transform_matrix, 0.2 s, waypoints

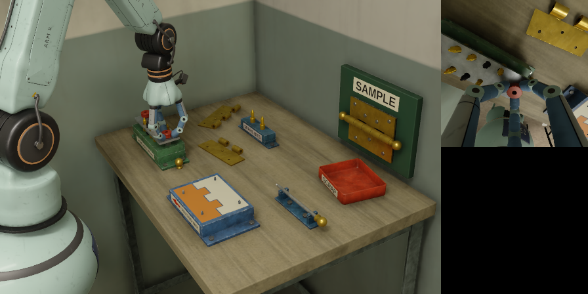R 338 164 83, -1 1 -100, -3 -100 0, 20, tips 0 -18 146, 15 9 145, -16 9 146. Base. Camera -117 -1009 728, 40 78 -49, 87 -49 -6
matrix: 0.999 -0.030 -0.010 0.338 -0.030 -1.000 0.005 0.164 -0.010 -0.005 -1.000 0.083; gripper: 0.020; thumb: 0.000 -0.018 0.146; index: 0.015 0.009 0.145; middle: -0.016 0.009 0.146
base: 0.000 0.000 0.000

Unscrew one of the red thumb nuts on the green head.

matrix: 0.990 0.144 -0.011 0.338 0.144 -0.990 0.003 0.164 -0.010 -0.005 -1.000 0.084; gripper: 0.005; thumb: 0.000 0.008 0.131; index: -0.015 -0.009 0.122; middle: 0.014 -0.009 0.123
